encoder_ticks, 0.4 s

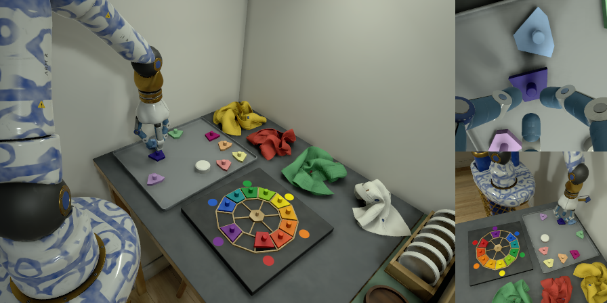R joints -42 28 -27 114 18 42 62, 454 137 56, 0 0 -100, 52 -86 0, 20, tips 0 -18 147, 15 9 147, -16 9 147. Torso joints 483. Base. Camera -47 -406 611, 67 40 -62, 55 -83 6
1575,2367,1741,3345,2257,2524,2758,20,0,-18,147,15,9,147,-16,9,147,483,0,0,2048

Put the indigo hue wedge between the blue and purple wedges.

1581,2373,1746,3349,2264,2514,2752,20,0,-18,147,15,9,147,-16,9,147,483,0,0,2048
